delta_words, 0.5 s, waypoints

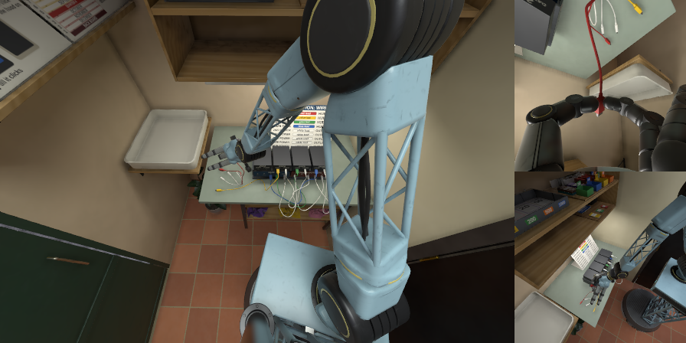R -130 682 570, -39 72 58, -83 -1 -55, 6, tips 0 -15 156, 30 126 156, 0 15 161, -30 126 155. Base. Camera 1000, 0 83 55, 100 0 0

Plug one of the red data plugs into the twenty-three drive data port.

R right 100 down 130 near 53 tipnear 24 cw 21 tipleft 3 close 6t500515490i500500500m500474482r500500501 B500500500
